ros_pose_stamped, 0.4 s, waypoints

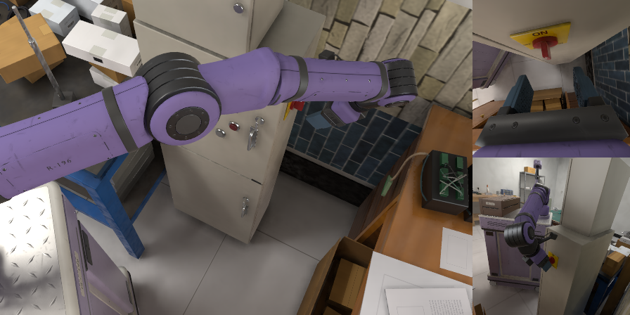R 343 -860 950, 39 40 -83, 71 -71 -1, 64. Camera -94 -480 1726, 43 -18 -88, -31 -95 5
pose: {position: {x: 0.3434, y: -0.8601, z: 0.9499}, orientation: {x: -0.884, y: -0.365, z: -0.268, w: 0.117}}
gripper: {position: 0.0640}

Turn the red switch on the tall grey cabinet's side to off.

pose: {position: {x: 0.3582, y: -0.8441, z: 0.9411}, orientation: {x: -0.884, y: -0.365, z: -0.269, w: 0.116}}
gripper: {position: 0.0294}
